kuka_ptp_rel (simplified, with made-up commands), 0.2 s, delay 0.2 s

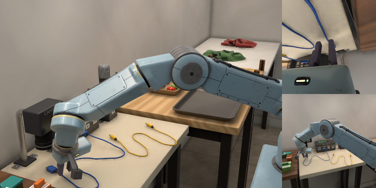R joints -35 62 -2 57 -36 60 50, 680 361 9, 32 -13 -94, 36 93 0, 20. Torso joints 503. Base. Camera 103 1030 554, 41 -85 -34, -90 -43 -1

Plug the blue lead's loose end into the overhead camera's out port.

PTP_REL {A1 0.19, A2 0.60, A3 0.03, A4 -0.76, A5 0.02, A6 0.14, A7 -0.28}
